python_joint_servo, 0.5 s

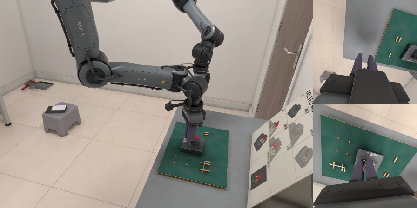R joints -2 -9 -31 80 48 -78 -41, 358 -46 72, 0 0 -100, -42 91 0, 13. L joints 46 41 -85 96 -66 -34 136, 362 202 122, 0 0 -100, 0 -100 0, 20. Torso joints 654. Base. Camera 380 -804 629, -18 85 -49, 97 22 3
right.servo_j([-0.042, -0.155, -0.545, 1.394, 0.845, -1.367, -0.719])
right.gripper.move(0.013)
left.servo_j([0.803, 0.718, -1.482, 1.677, -1.154, -0.598, 2.374])
left.gripper.move(0.020)
torso.move(0.654)
base.move(0.000, 0.000, 0.000)

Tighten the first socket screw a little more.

right.servo_j([-0.130, 0.004, -0.435, 1.655, 0.931, -1.508, -0.722])
right.gripper.move(0.053)
